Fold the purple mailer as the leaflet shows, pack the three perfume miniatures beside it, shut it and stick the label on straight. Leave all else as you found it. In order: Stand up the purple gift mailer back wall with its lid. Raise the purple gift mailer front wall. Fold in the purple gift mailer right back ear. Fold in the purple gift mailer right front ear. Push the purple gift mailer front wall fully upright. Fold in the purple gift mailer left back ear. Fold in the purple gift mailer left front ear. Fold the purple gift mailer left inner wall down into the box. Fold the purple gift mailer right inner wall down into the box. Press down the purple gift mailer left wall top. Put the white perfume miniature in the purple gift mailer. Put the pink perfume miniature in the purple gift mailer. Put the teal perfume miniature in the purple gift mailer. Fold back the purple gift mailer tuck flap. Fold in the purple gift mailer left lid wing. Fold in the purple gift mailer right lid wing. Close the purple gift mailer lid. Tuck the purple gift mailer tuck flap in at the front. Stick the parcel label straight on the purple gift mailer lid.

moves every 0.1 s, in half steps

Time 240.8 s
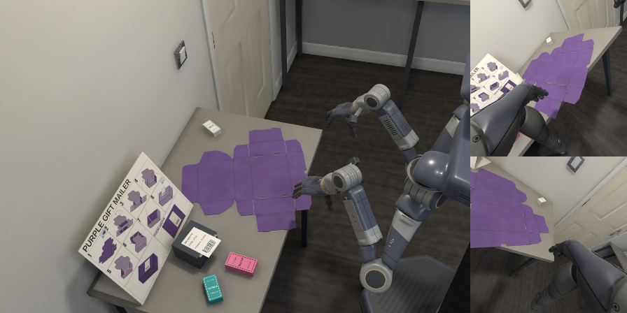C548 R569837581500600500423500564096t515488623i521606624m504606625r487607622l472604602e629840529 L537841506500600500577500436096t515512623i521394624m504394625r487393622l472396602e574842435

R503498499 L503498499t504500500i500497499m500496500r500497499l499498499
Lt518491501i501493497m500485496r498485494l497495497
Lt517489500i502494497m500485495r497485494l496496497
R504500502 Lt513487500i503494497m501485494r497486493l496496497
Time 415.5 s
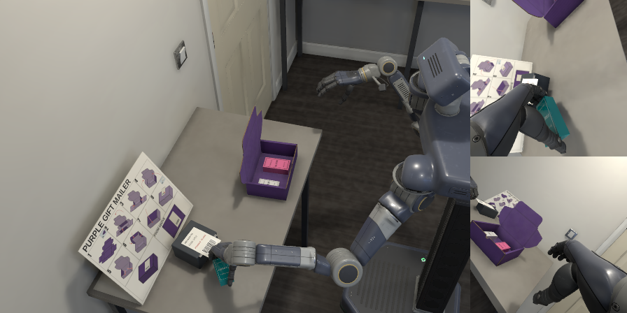C548 R564828618443582495418443493086t515496624i521597625m504598625r488598622l472598606e657860599 L461860458472594481529490405089t515511623i521408625m504408625r487408622l472414610e550833436

L570472579492488494500
L568470580496484494500
L566468579499482493500
L563468580501480492500e497510516
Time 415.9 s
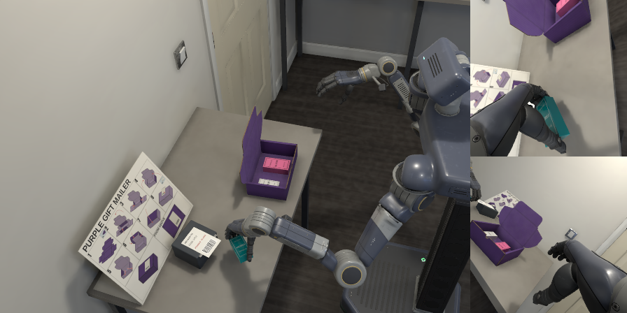C548 R564828618443582495418443493086t515496624i521597625m504598625r488598622l472598606e657860599 L475854475479594475538484409088t515511623i521408625m504408625r487408622l472414610e554839439

L561468581503478493500e491504520
L556472586506476492500e485502529
L553474589507474490500
L548476591507472488500
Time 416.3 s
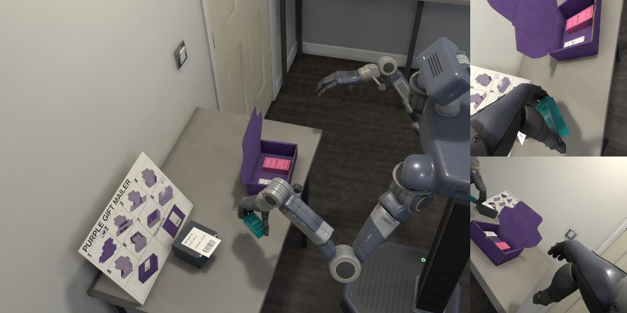C548 R564828618443582495418443493086t515496624i521597625m504598625r488598622l472598606e657860599 L486848491487596475551485415088t515511623i521408625m504408625r487408622l472414609e551840444

L542478593507472488500
L536484597506470487500
L531488599505470489500
L528492600502470490500t498486503i500509501m500505500r501502500
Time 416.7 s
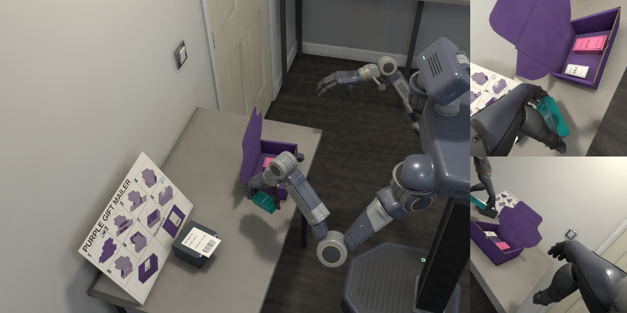C548 R564829618443582495418443493086t515496624i521597625m504598625r488598622l472598606e657860599 L496845515503598478569482429088t515511623i521408625m504408625r487408622l472414610e544838457

L526496601501470494500e469476571
L522502604497468497500e473474576
L521508603495468502500
L519512602493468512500
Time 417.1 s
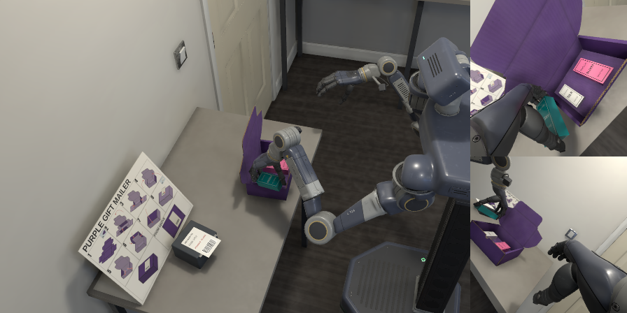C548 R564829618443582495418443493086t515496624i521597625m504598625r488598622l472598606e657860600 L500845535511597478581479445087t514510624i521408625m504408625r488408621l472414610e538833474

L517518601489466519500
L516522599486468531500t500489503r500503500
L513522591486474542500
L508514560490484533500
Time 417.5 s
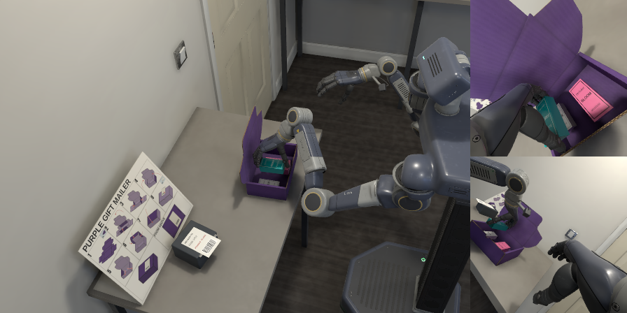C548 R564829619443582495418443493086t515496624i521597625m504598625r488598622l472598606e657860599 L503850559496595469595494470089t514511623i521408625m504408625r488408621l472414610e539828495

L503504523
L501500498501498503500
L501498494502500501500
L502500496
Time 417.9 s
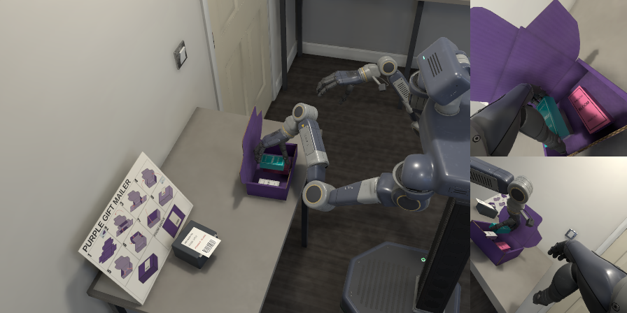C548 R564829618443582495418443493086t515496624i521597625m504598625r488598622l472598606e657860600 L503850562491594467596500473089t515511623i521408625m504408625r488408621l472414610e540827498

L501516498e500502496
L498538499500502500500e503510493
L496554498e508520491
L499562497
